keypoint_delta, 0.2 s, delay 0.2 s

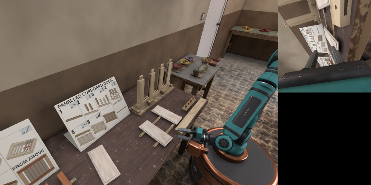R 260 695 571, -90 19 40, 15 98 -13, 46. Base. Camera 774, 2 58 82, 100 -3 0

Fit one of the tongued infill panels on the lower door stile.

R462540466497495496495496496 B500500500
